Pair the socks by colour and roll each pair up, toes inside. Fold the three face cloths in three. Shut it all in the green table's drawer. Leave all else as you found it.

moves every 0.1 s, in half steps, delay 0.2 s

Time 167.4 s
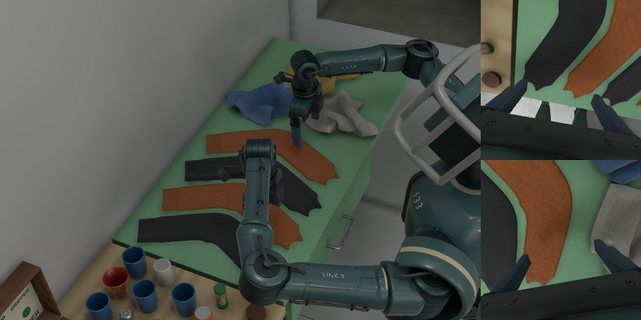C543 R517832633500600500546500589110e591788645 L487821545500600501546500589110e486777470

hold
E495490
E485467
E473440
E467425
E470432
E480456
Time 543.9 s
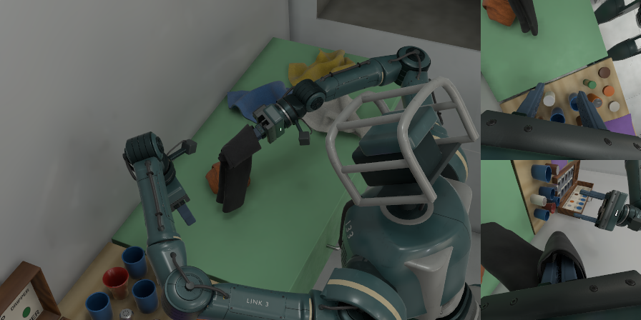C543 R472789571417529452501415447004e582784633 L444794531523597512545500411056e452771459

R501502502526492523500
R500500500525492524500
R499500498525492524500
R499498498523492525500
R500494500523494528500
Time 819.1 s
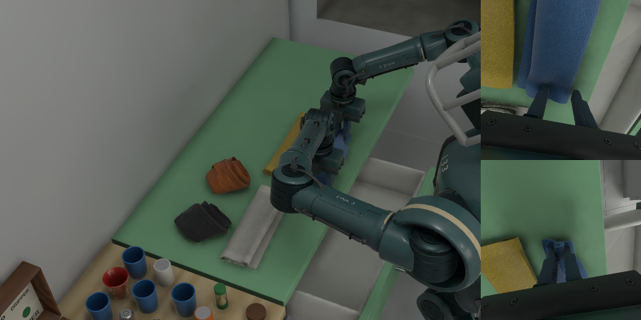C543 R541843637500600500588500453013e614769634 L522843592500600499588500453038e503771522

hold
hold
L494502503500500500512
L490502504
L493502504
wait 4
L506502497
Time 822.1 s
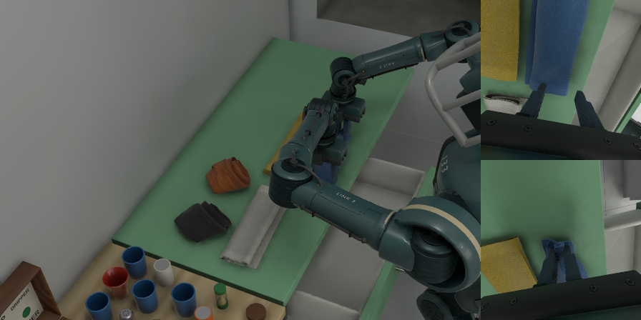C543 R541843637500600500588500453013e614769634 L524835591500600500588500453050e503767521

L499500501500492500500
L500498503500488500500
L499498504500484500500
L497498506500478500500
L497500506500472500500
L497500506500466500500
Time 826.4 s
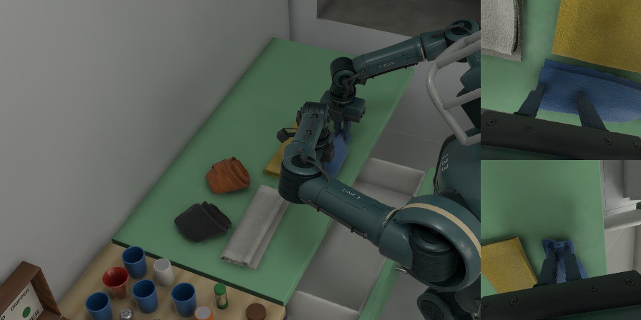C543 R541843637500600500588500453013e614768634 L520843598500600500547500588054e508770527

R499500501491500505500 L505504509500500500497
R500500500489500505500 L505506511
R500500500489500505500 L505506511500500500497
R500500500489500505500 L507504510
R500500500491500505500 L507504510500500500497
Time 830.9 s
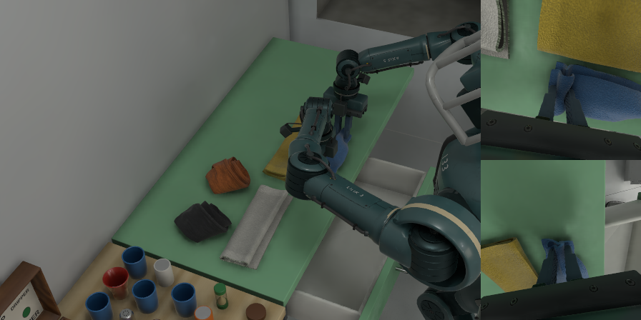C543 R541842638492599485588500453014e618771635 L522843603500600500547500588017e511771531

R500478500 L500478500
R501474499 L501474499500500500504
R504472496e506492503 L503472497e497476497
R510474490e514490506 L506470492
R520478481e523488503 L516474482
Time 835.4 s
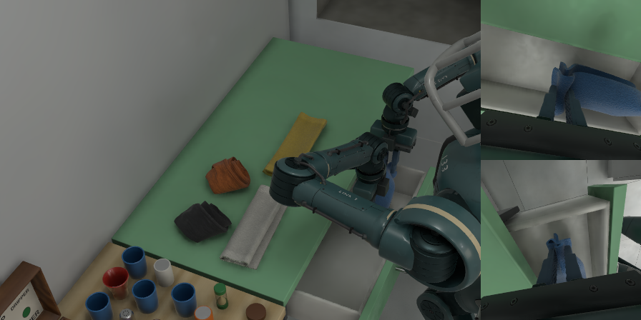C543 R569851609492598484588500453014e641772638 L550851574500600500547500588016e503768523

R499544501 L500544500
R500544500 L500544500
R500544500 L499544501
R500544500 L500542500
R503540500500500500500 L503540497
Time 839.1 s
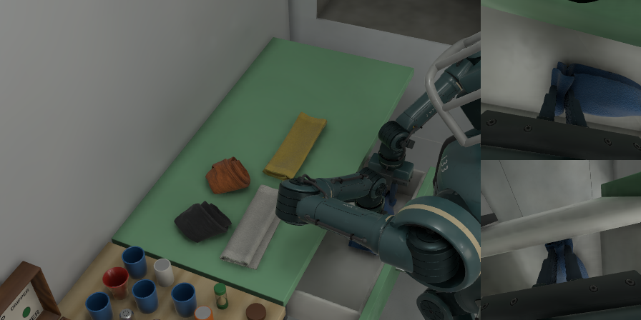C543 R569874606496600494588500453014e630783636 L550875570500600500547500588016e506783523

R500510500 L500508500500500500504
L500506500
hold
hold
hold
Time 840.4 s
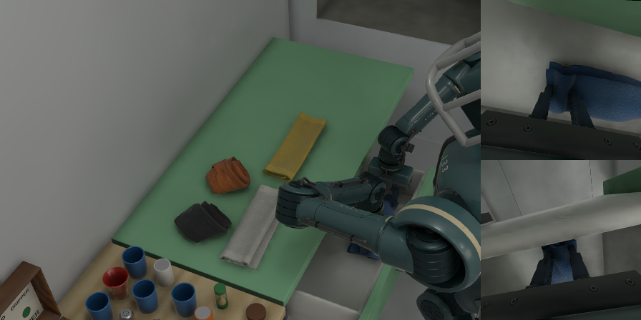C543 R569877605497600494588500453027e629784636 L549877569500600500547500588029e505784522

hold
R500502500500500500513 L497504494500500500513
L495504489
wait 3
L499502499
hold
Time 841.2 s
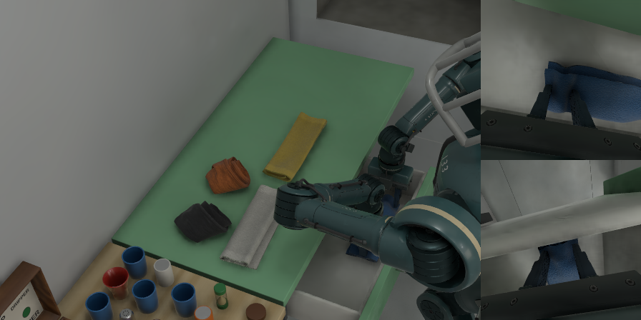C543 R569877605497600494588500453040e629784636 L549877568500600500547500589037e504784521

hold
R500502500500500500513 L497502494500500500513
L493502490
hold
L497502497
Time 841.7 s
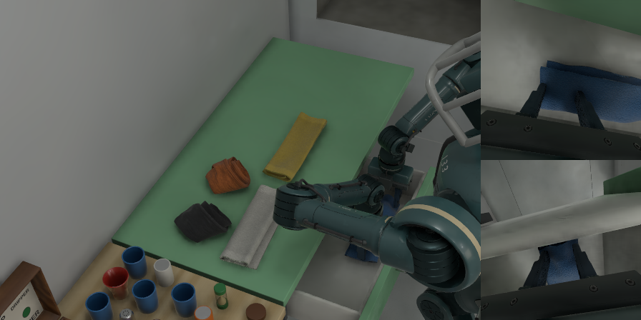C543 R569877605497600494588500453044e629784636 L548877567500600500547500589054e504784521

hold
hold
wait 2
R500494500 L500492500
R500484500501500499500 L500480500
R500476500503500497500 L499470501
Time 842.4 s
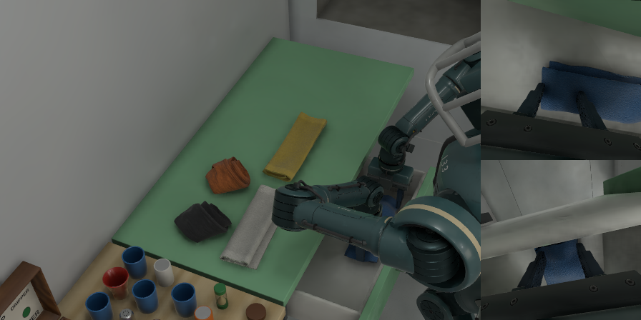C543 R569877605497600494588500453053e629784636 L548877566500600500547500589055e503784520

R499472501506500497500 L497462500e494470500
R499468501506500497500 L499458499
R497470500506500497500 L499458501
R499474499 L500464500
R500482500501500499500 L500474500
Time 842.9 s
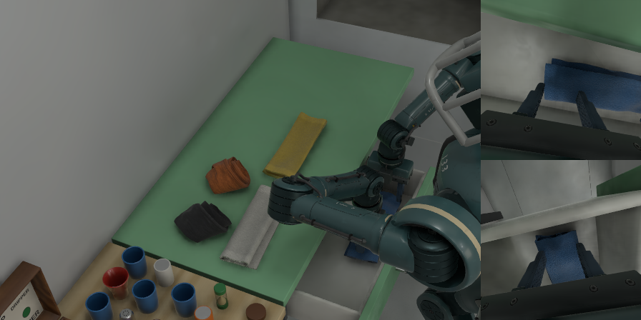C543 R569870605499600498588500453053e629781637 L548868566500600500547500589055e502778519

R501490501501500499500 L500486500
hold
hold
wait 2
R500494500 L500498500500500500497
R500486500 L501492501
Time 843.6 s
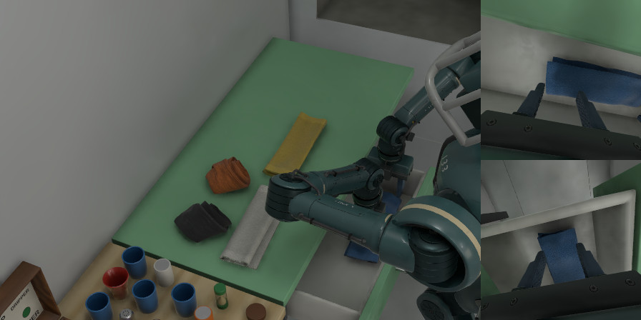C543 R569866605500600500588500453053e629779637 L547863566500600500547500588055e501774518

R499474501 L500482500
R499462501 L499474501
R499448501 L499466501
R499440501 L501460501
R499432504 L500454503
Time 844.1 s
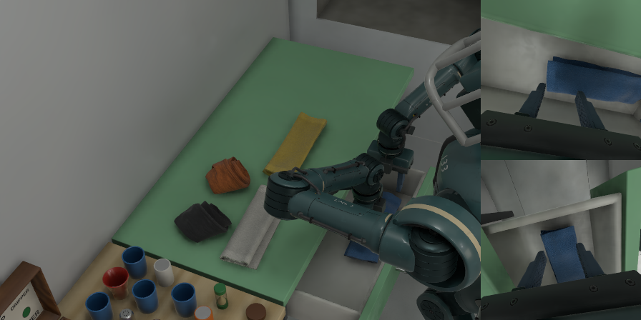C543 R568859605500600500588500453053e630777637 L547858566500600500547500589052e500772518

R500430506e510462504 L499450504e500464500
R497436508500494500500 L498448507
R493446513500486500500 L497450508
R485454520499476499500 L493456513
R475460529499468499500 L487458518500500503500
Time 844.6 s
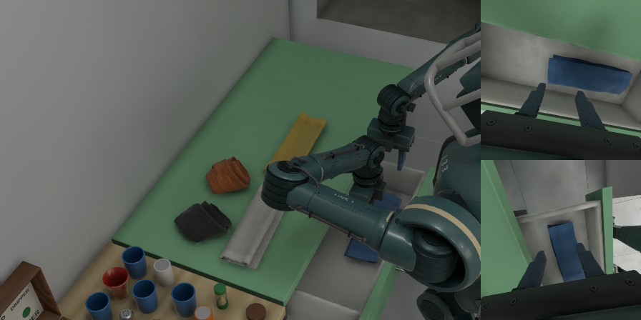C543 R568842607499600500590501456053e634768638 L547845567500600500547500588052e499764517

R465464536500464500500 L477462525501500504500
R460470542500464500500 L467464532
R457476544500464500500 L458468540501500501500
R457482544500466500500 L454472544501500504500
R457490542503466503500 L454478544501500504500
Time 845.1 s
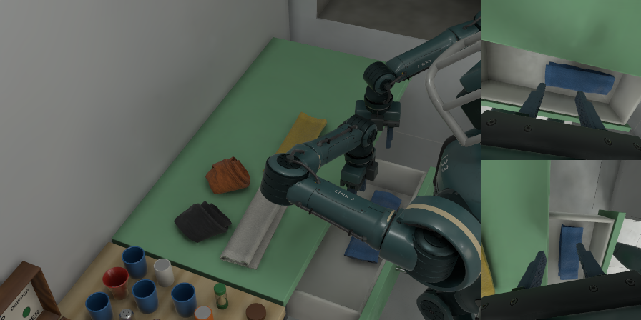C543 R560832616500600499599500486053e631763638 L541834574498600501547500588052e499758516

R461496537506464503500 L453486543501500504500e508496511
R464500535506464503500 L455496543504500504500e508498511
R464500535506466506500 L457500542506500506500e508500511
R465502533506466506500 L457502542503500506500
R465502533507466504500 L454502542503500506500
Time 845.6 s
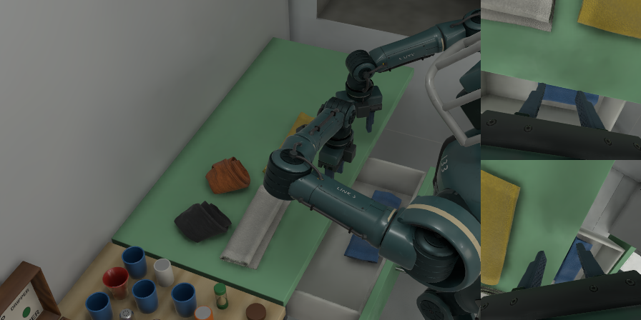C543 R549829627498600502598502519053e624763637 L529830586495600503547500588052e501757518

R464502532507464504500 L455502543504500507500
R464500532506466506500 L455502543504500507500
R461500532507466507500e477496494 L455502543503500506500
R460502533506466506500 L454502542503500506500
R456502535506464506500 L454504539503500506500
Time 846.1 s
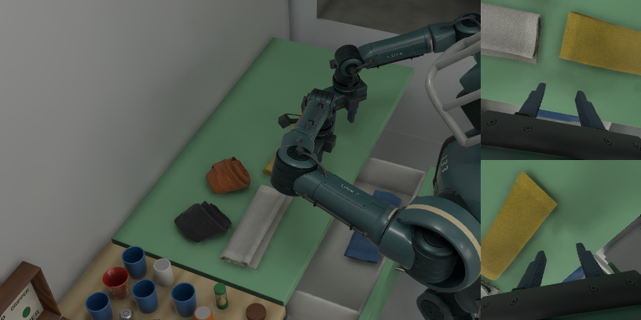C543 R539830636491599506587505550053e619765636 L516830598489599506547500588052e504760523

R456506535507466504500 L457508539e524512524
R456510535507468502500 L460510536503500503500
R456512535506468500500 L461512535
R457514530506472500500 L464514529
R461514526504478499500 L471512525
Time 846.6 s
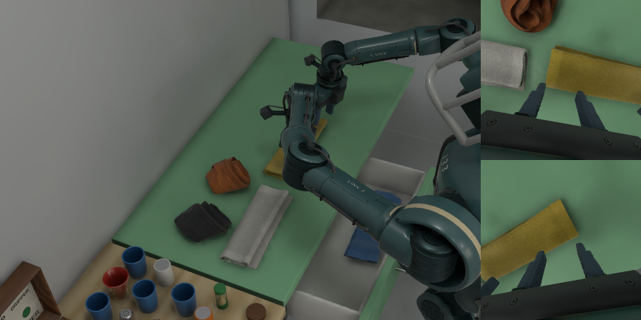C543 R527831646486599508566504575053e610766633 L504832608486599507547500589052e510764530

R470512521503482500500 L477510519501502501500
R477510517503486500500 L481508515
R484506512503490500500 L487506510501500501500
R490502507503494500500 L493502507
hold
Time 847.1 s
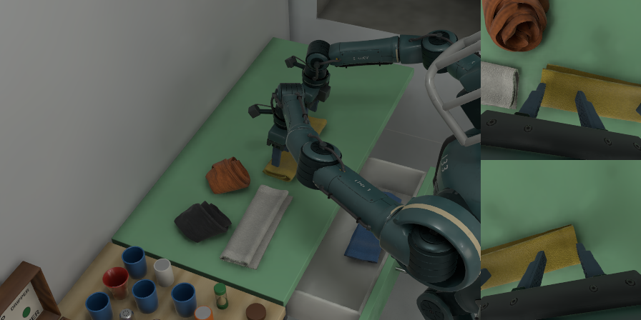C543 R518835652485599508551501586053e599770627 L498835614485599508547500588052e518770536

hold
R500500500
hold
R499502499 L500502500
R499508499 L499508499
R499516499 L499516499
R497520497 L497520497
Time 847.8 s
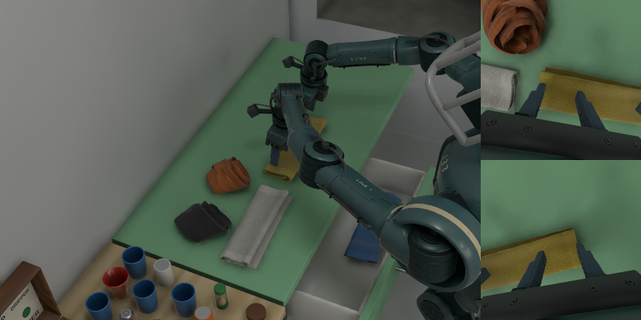C543 R517835652485598508550500587053e597770626 L497835614485599508547500588052e519771537

R497518497 L499518499
R497510500 L499510499
hold
R500500500
hold
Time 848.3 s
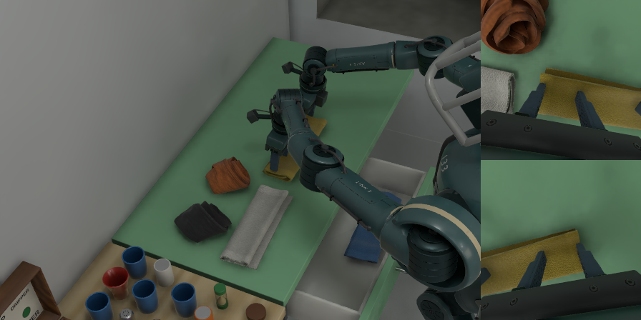C543 R516839652485598508550500587053e596773626 L496839614485599508547500588052e519773537

R500502500 L500502500
R500508500 L500508500
R500514500 L500514500
R500516500 L500516500
R501516499 L500516500
R500510500500500500497 L500510500
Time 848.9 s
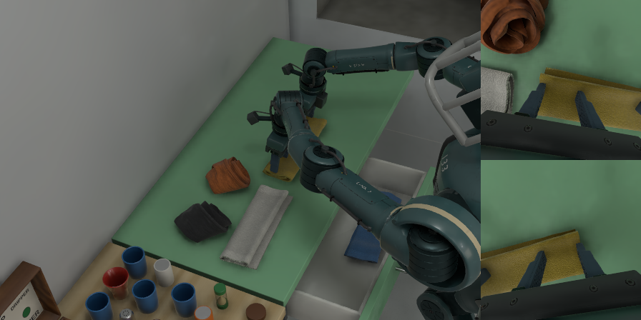C543 R516841652485598508550500587053e596774625 L496841614485599508547500588052e519774537

R500504500500500500490
hold
R501502501500500500509
hold
hold
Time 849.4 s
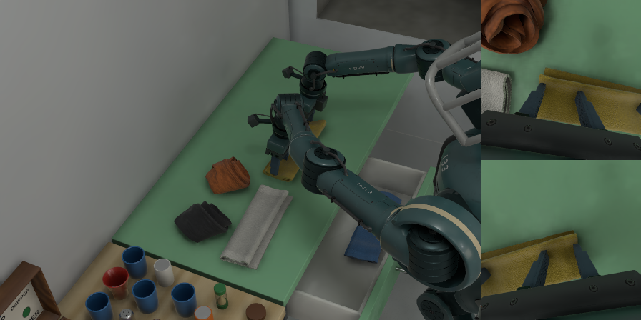C543 R516843652485598508550500587043e595775625 L496843614485598508547500588052e520775537

hold
R499504501 L500506500
R499506501 L500508500
hold
hold
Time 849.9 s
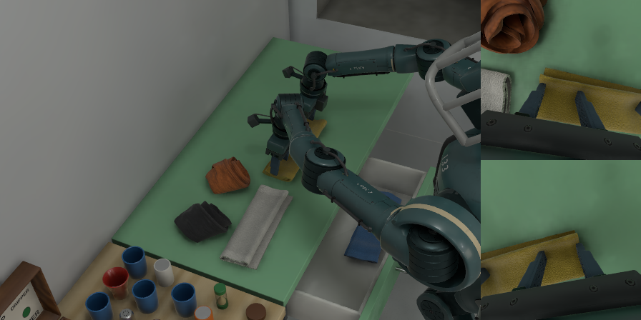C543 R517843652485598508550500587052e595775625 L496843614485598508547500588052e520775537

R499506499500500500497 L500506500500500500497
hold
R500504500500500500497 L500506500499500499497
R500504500500500500497
L500506500500500500497
R500504503499500499497
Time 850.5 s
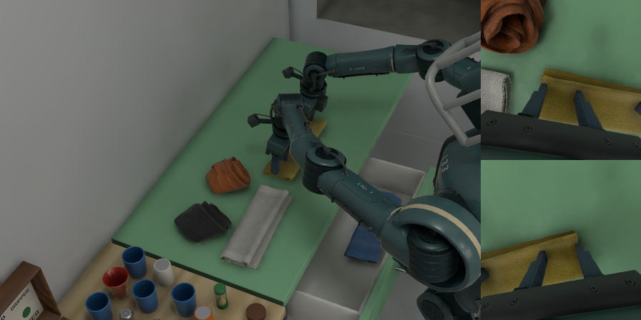C543 R517843652484598508550501587047e596775625 L496843614485598508547500588047e520775537

L499506499499500499497
R501504501500500500497
L500506497499498501497
R500504503501500499497
L499506499499500499497
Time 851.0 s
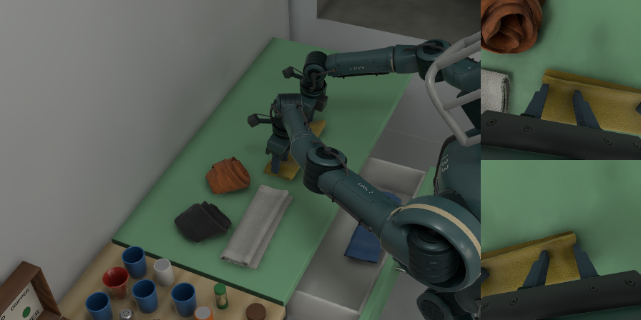C543 R516843652484598508550501587042e595775625 L497843614485598509547499588040e521776538

R500504500500500500497
L499506496500500500497
R501504501500500500497
L497506497497500500497
R501504504501500499497
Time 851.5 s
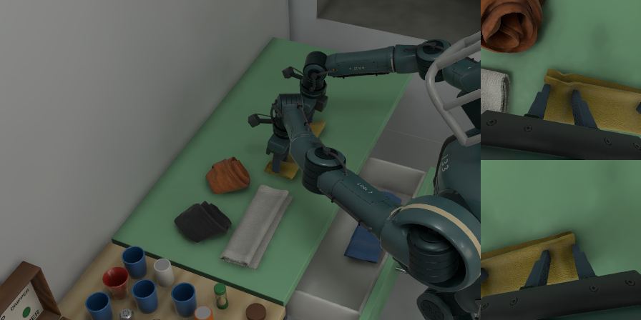C543 R516843651484598508550501587035e595775625 L497843614485598509547499588036e520775537

L500506497499500499497
R500506503500500500497
L497506497500498500497
R501504501501500499497
L497506497497500500497
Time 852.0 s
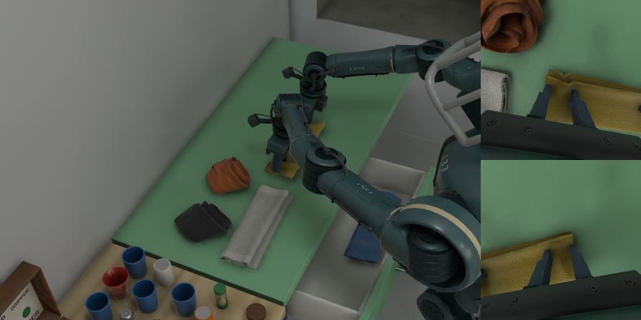C543 R516843652484598508550501587031e595775625 L497843614485598509547499588031e520776537

R501504501500500500497
L499506496499500501497
R501506504501500499497
L497506497499500499497
R503504503500500497497
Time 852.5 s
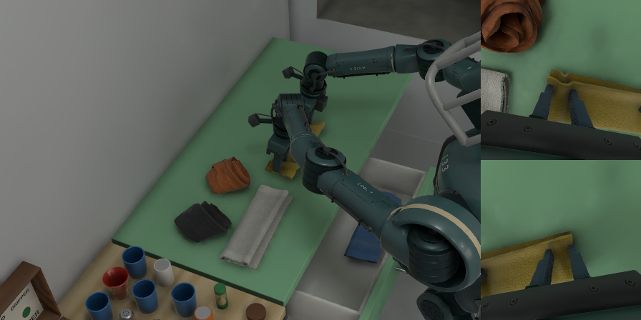C543 R516843651484598508550501587026e596775625 L497843614484598509547499588028e520775537

L497508497497500500497
R501506504500502500497
L497506494499498501497
R503506506501500499497
L496506496497500500497
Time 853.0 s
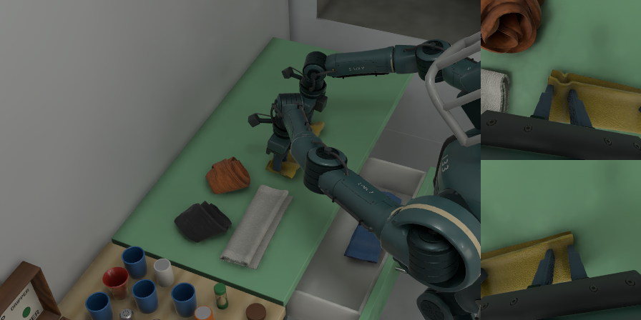C543 R516843651484598507550502587023e595775625 L497843615485598509547499588026e521776538

R503504506501500499497
L497508497497500500497
R503506503501500499497 L497508497499500499497
R501506501501500499497 L499506499499498499497
R500506500501500499497 L500506500499498501497
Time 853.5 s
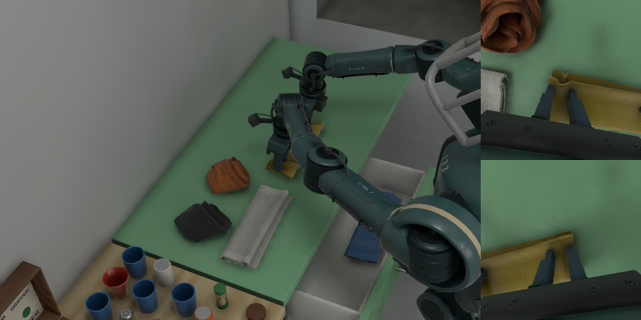C543 R516843651484598507549502587021e595775625 L497843615485598509547499588024e521776538

R499506499501500499497 L501506501499500501497
R499506499501502499497 L501506504497500500497
R497506497500502500497 L503508506499500499497
R499506496500500500497 L504506504500500500497
R497506494500498500497 L504506504500500500497
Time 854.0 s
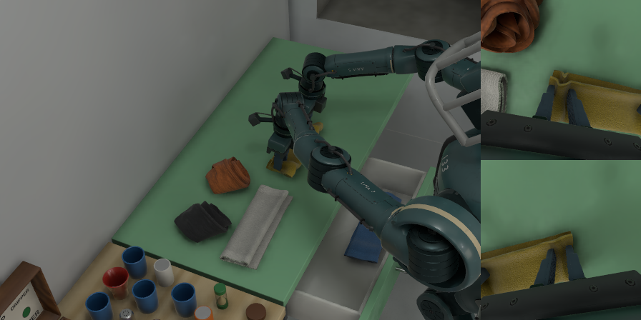C543 R516843650484598508550501587018e595775625 L497843615485598508547500588022e523776539

R497506494499500499497 L504506507499500499497
R496506493499500499497 L504506507499500499497
R496508493500500500497 L506506506500500500497
R496508493500500500497 L504506504500500500497
R497508494499500499497 L504506507500500500497
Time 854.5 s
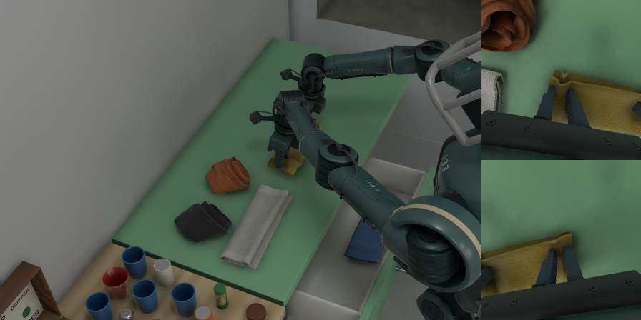C543 R515843649484598508550501587015e594775624 L498843617485598508547500588021e527777541

R497508494499500499497 L504506507500500500497
R499508496500500500497 L503506503501500499497
R499508496500498500497 L501506501500500497497
R500508497499498499497 L501506501499500499497
R500508497499500499497 L503506500500502500497
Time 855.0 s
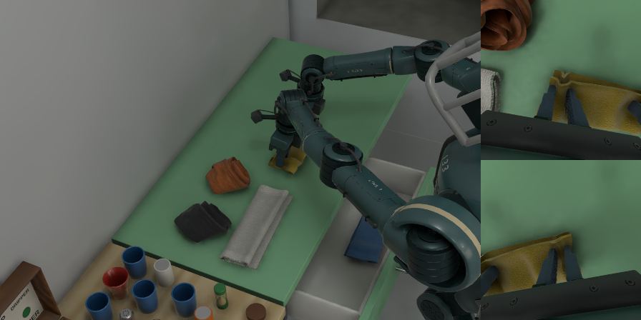C543 R514843648484598509550500587014e594775624 L498843618484598509546500589020e530778543

R500508497500500500497 L503506500500502500497
R500508497500500500497 L500506500499500499497
R500508500499500499497 L501506501499500499497
R500508500499500499497 L500506500500500500497
R500508500499500499497 L500506500500500500497
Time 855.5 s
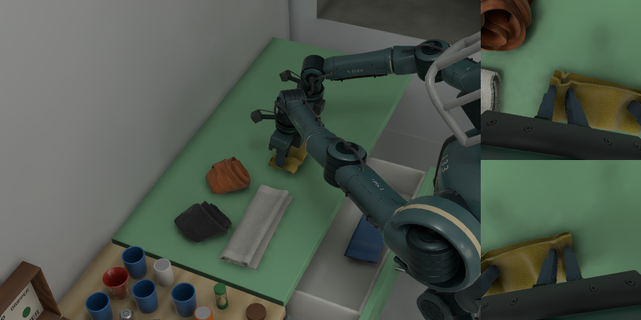C543 R514843648484598509550500587014e594774625 L498843618485598508547500588019e532778544

R500508500500500500497 L500506500500500500497
R501508499500500500497 L500506500500500500497
R500508500499500499497 L500506500499500499497
R500508500499500499497 L500506500499500499497e503502500
Le489498494
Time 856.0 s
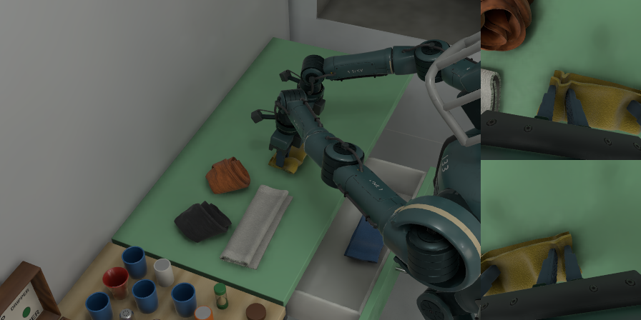C543 R514843648484598508550501587014e594775624 L498843618484598508547500588019e531778543

R500508500500500500497 L500506500500500500497
L500506500
L500506500500500497497
hold
hold
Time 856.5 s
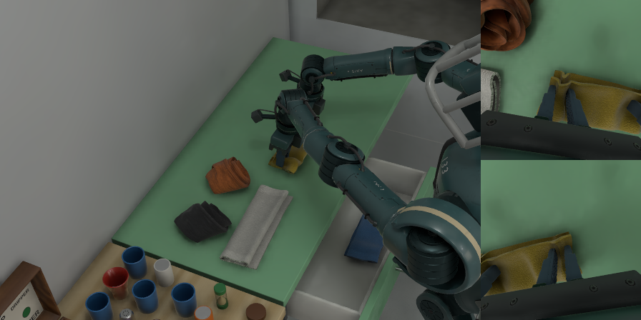C543 R514843648484598508550501587014e594775625 L498843618484598508547500588019e530778543

hold
R500508500499500499504 L500506500500500500504
hold
R501508499500500500504 L500506500500500500504
hold
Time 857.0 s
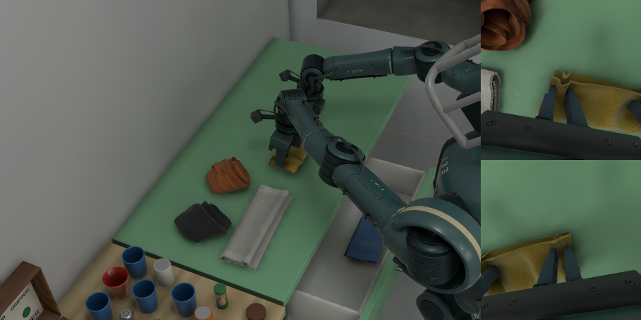C543 R514843648484598508550501587013e594775624 L498843618485598509547500588018e530778543

hold
R500508500
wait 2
R501504501 L501504499
R501502501 L501500499
R503494500 L501494499499500499504
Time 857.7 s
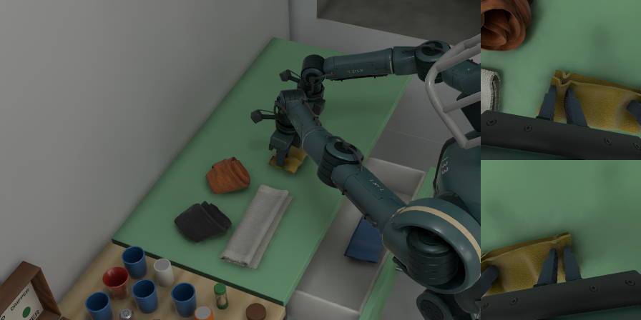C543 R514843648484598508550501587012e595775625 L498843618485598509547499588017e529777543

R504488499 L501486499
R504482499 L503482497
R504480499 L503482494500500500504
R506480497 L504482496
R506482497 L504482496
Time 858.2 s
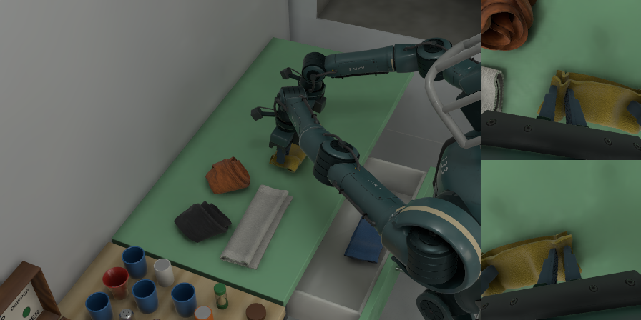C543 R515840648484598508550501587012e596774626 L499840618485599508547500588016e527775541

R507484496 L509484495
R509484495 L509482492
R510484493 L510484490
R510486493 L509486492
R509490495 L507490493
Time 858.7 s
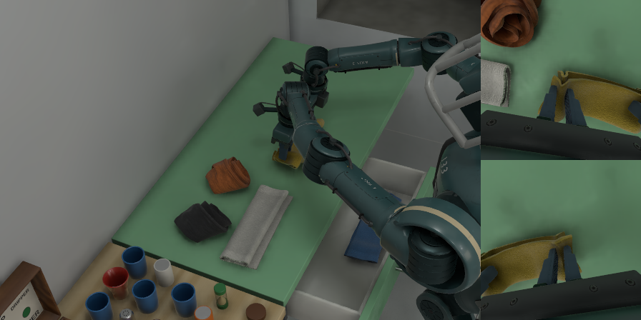C543 R517835647484598508550501587012e599771628 L501835616485598508547500588015e521769538

R506494497 L503494494
hold
hold
hold
R503496497 L504496499
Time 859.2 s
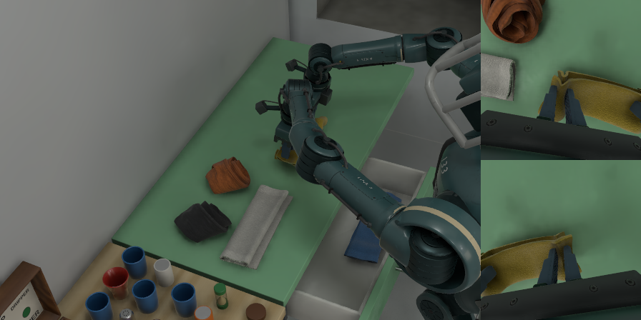C543 R519833646484598508550501587012e601769629 L502833614485598508547500588015e518766536

R507490496 L507492493
R513482490 L510484487
R519478485 L516478482
R523476483 L522474479e482466481
R526476481 L524476476e483466483
R526480478 L525480474e482470478
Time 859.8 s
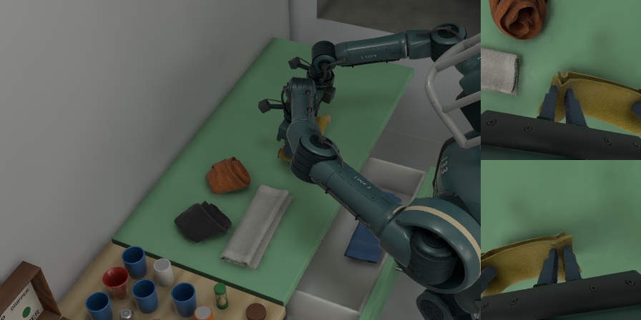C543 R521829643484598508550501587012e605767631 L505829612485598509547500588015e515763533

R527484476 L526484472
R527488476 L526488472
R529488475499500499500 L527488474
R530490474 L529490472
R529492472 L527492471
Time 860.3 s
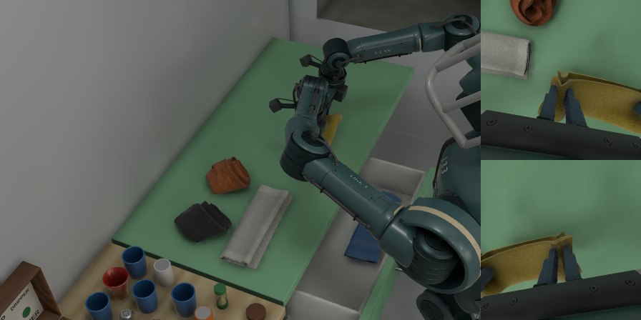C543 R529824637484598508550501587012e612763634 L512824605485598509547499588015e510755528

R527494474 L526494472
R524496476 L525496474
R519498482 L520498481e499484493
R512500489 L512498489
R506500494
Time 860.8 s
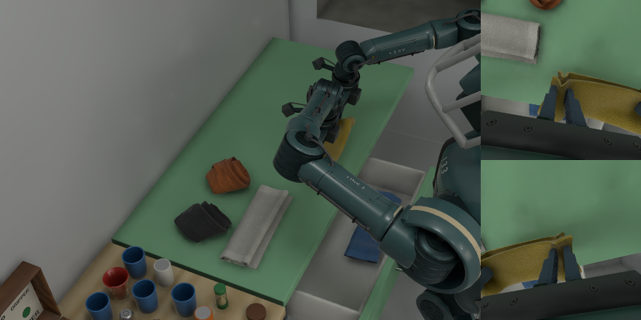C543 R536822630484598508550501587012e619762636 L519822597485598509547499588015e507750523

L500502497
hold
hold
hold
R503500497 L501500499
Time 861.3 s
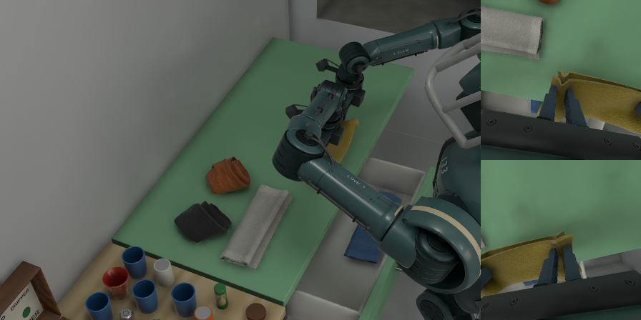C543 R538822629485599508550501587012e621762636 L521822596485598509547499588015e507749522

R506500494 L504500496
R510500490 L510500490
R514502486 L514500483
R520502481 L519500479
R523502475 L523502475
R527504471 L527504471
